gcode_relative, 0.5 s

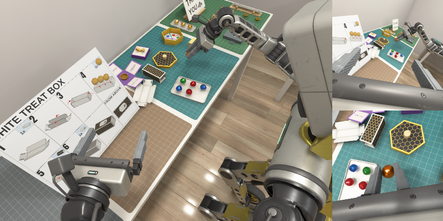R 550 -267 111, 50 32 -81, 54 -84 0, 26. L 429 282 325, 42 -87 -25, -88 -46 10, 110. Base. Camera 220 387 721, 33 -46 -83, -83 -56 -2

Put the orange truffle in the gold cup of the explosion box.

T1 G91 G1 X0.0 Y0.0 Z0.0 A0.0 B0.0 C0.0 S23.6
T2 G91 G1 X-0.3 Y0.3 Z0.4
M100 (base) 120.4 12.1 11.3
